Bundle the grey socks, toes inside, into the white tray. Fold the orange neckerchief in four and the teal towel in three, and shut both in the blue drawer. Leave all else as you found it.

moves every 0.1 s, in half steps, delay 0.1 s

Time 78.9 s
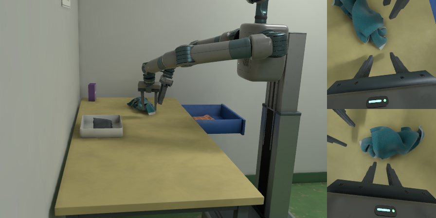C515 R496638816475597494475500597038e560553888 L482639777501597526600500496064e529548694

hold
hold
R503510497500500500489 L504502505
R502526496 L503510513
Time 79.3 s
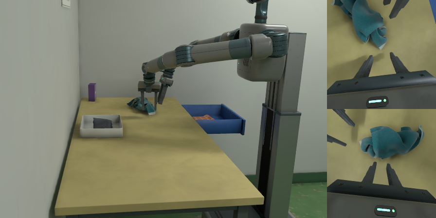C515 R496639816475597494475500597027e560553888 L482639777501597526600500496064e529548694

R499548496 L503522529
R493562495 L500532541501500502500
R486556493 L500536541
R480540491 L502536534
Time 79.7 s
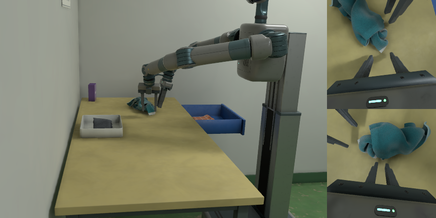C515 R495647815475597494475500597027e559557886 L482644782501597526600500496064e531553701

R474518490 L502532522
R473506489 L504528515
R477500491500500500500 L503522510
R484498493 L504514507
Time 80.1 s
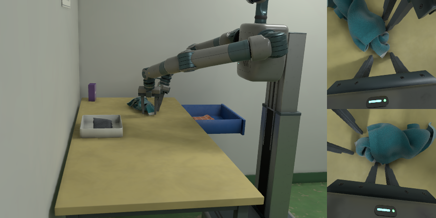C515 R491650814475597494475500597027e556559883 L481649786501597526600500496064e534557706

hold
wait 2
L503498497
hold
R502498499
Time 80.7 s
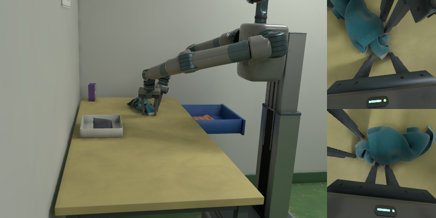C515 R489650813475597493475500597027e555559883 L481650786501597526600500496064e534558707

R502498499500500500490 L503496497500500500460
R503500500500500500490 L502496496500500500460
R504500499500500500490 L503496495500500500460
R506500501500500500492 L502498493500500500490
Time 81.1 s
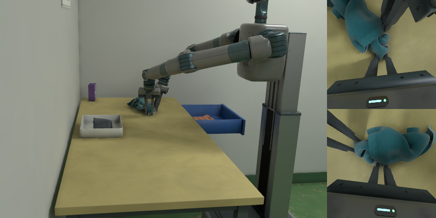C515 R489650814475597493474500597012e555559883 L481650786501597526600500496022e534558707

R506500501500500500494 L503498495500500500490
L503498495500500500493
L503498497500500500494
hold
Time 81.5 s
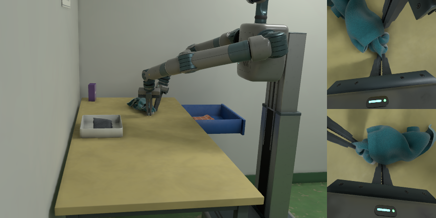C515 R490650814475597493474500597003e555559883 L481650786501597526600500496005e534558707

hold
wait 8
R505486496 L505484491
R506468492 L508466481
R507434486 L508434462
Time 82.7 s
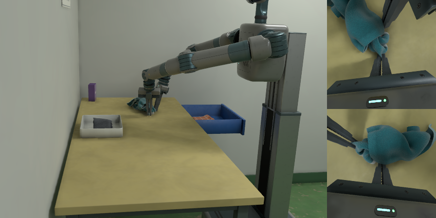C515 R490649814475597493474500597003e555559883 L481649785501597526600500496005e533557705

R509404482 L512406446501500502500e469430414
R512382477 L515382433
R514370476 L517370426
R514366473 L516366425500500500500
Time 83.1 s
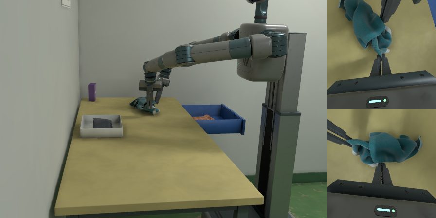C515 R491633811475597493474500597003e555553885 L483633776500597526600501496005e528544689

R511364470 L513366422e489410411
R508364465503498500500e470456489 L509366420497496500500e494408414
R504362458504496499500 L507366414496492501500e502404421
R501358450507490496500 L505364408491484502500e511400421
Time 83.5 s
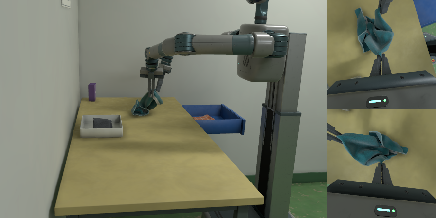C515 R492611806475597494474499597003e551546884 L484612764499597525600502498005e527529674

R497356443510486497500 L503364399488474505500e516392428
R494356435513482494500 L498364393485468504500e522390435
R490352431515482496500 L494364389484466506500e527390442
R489352426513482494500 L491364388484464506500e532396445
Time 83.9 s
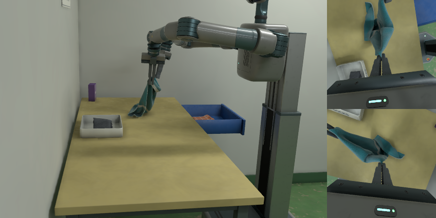C515 R491589796478597498466494594003e540537874 L484591747493598518599505513005e530511662

R488352425515480496500 L491364388482464507500e536400450
R488352425513480494500e424412402 L491364388484464508500e538404455
R486352423515480496500e439378403 L493366387484464508500e542408460
R486352423515482496500e459342406 L491366385484464508500e545412466
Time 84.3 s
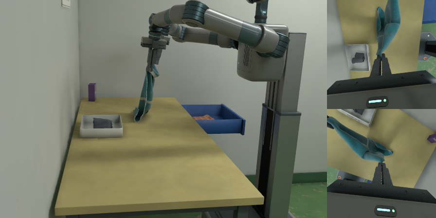C515 R489566784481598503455489589003e527524860 L482569730486599507594511532005e537494653

R488350422515482496500e479316406 L493366387482464507500e544418472
R488348422515482496500e500306402 L491364385482464507500e545422479
R488350425513482497500e512320397 L493364387482464507500e544426482
R487354428513482497500e518342392 L491368388484464508500e544432487
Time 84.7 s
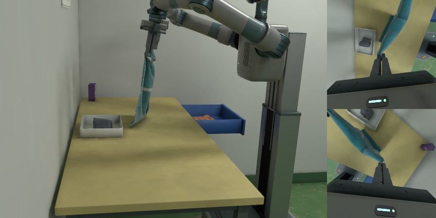C515 R486542772483598509446483583003e525494844 L480548712482598495586518548005e545481648

R487362431513482497500e518370392 L493376397485466507500e539440494
R490386444510486497500e514406406 L494398414487472506500
R493416457507490499500e514434429 L496426439490480503500
R497452477e510462458 L499456464
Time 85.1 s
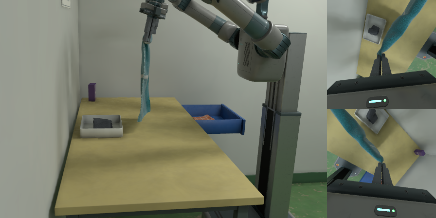C515 R484524763484598513440480577003e528478832 L479532698481597486577524559005e550473647

R500478490501496502500
hold
hold
R503498500 L503498500498500501500
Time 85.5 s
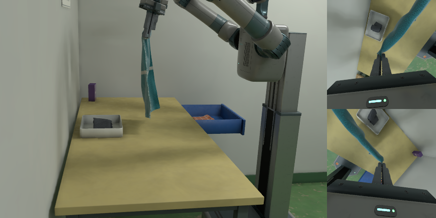C515 R484520761484598514438479576003e529473827 L478528695481597483575526561005e552471647

hold
hold
hold
hold
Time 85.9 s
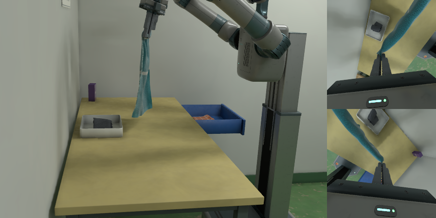C515 R483520761484598514438479576003e529473827 L478528695480597483575526561005e552471647

hold
hold
hold
hold
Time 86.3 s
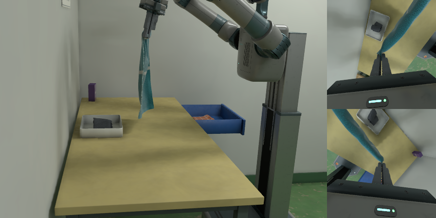C515 R483520761484598514438479576003e529473827 L478528695480597483575526561005e552471647

hold
hold
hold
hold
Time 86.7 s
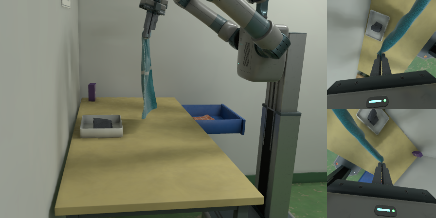C515 R483520761484598514438479576003e529473827 L478528695480597483575526561005e552471647

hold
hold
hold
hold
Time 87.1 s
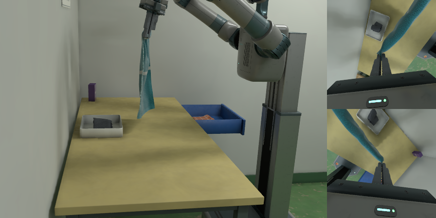C515 R483520761484598514438479576003e529473827 L478528695480597483575526561005e552471647

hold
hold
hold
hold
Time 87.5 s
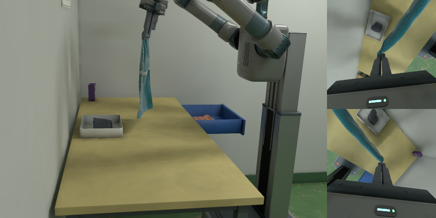C515 R483520761484598514438479576003e529473827 L478528695480597483575526561005e552471647

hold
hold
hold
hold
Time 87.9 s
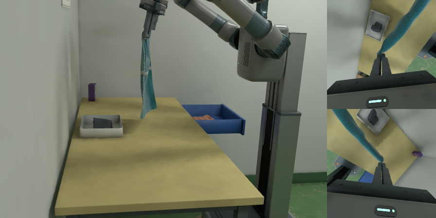C515 R483520761484598514438479576003e529473827 L478528695480597483575526561005e552471647

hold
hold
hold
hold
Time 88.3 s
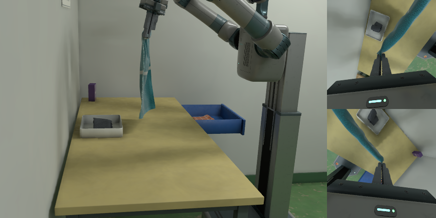C515 R483520761484598514438479576003e529473827 L478528695480597483575526561005e552471647

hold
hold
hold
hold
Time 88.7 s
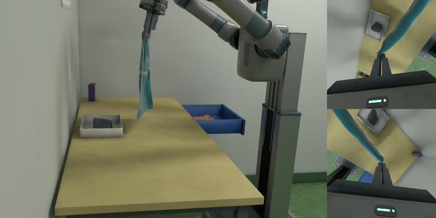C515 R483520761484598514438479576003e529473827 L478528695480597483575526561005e552471647

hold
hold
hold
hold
